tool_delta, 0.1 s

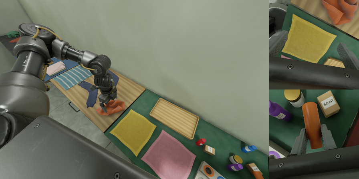R 681 742 -18, 4 82 57, 100 -1 -7, 30. L -155 557 377, 0 100 0, 42 0 91, 110. Base. Head 25 48. Camera 816, 0 75 67, 100 0 0

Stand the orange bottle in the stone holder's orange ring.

R533495455501499501498 L500500500
